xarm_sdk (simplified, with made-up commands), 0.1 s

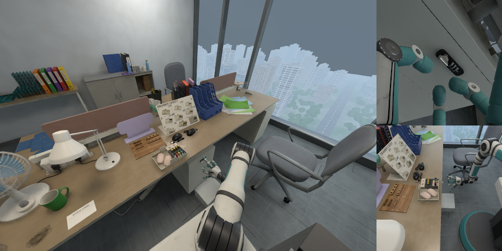R 513 -346 609, 97 12 -21, 11 -99 -9, 28, tips 0 -25 132, 112 -36 130, 12 17 131, -12 17 132, -112 -36 130. Base. Camera 16 138 1551, 68 -42 -60, -52 -85 0
arm.set_servo_cartesian([513.2, -345.7, 608.9, -156.2, -76.7, -17.0])
arm.set_gripper_position(153)
arm.move_thumb(0.0, -25.4, 132.5)
arm.move_index(111.6, -36.2, 130.4)
arm.move_middle(12.3, 16.7, 131.2)
arm.move_ring(-12.0, 16.5, 131.7)
arm.move_little(-111.7, -36.4, 130.2)
base.move(0.0, 0.0, 0.0)

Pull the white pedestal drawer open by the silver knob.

arm.set_servo_cartesian([529.1, -355.0, 596.0, -177.2, -81.7, 4.3])
arm.set_gripper_position(162)
arm.move_thumb(0.0, -22.8, 132.5)
arm.move_index(113.0, -36.4, 129.0)
arm.move_middle(13.8, 18.5, 132.5)
arm.move_ring(-13.6, 18.4, 133.1)
arm.move_little(-112.7, -36.8, 128.8)
base.move(0.2, -0.1, 0.0)
